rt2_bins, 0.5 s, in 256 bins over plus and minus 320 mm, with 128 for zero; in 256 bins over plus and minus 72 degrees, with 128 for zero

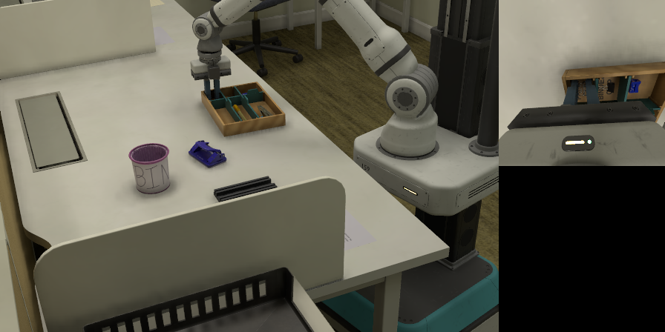R 322 -536 22, 1 0 -100, -94 33 -1, 14. Base. Camera 1336 1058 870, -50 -70 -50, -80 60 -5

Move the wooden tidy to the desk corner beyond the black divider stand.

0 119 142 149 110 135 127 215 128 128 128
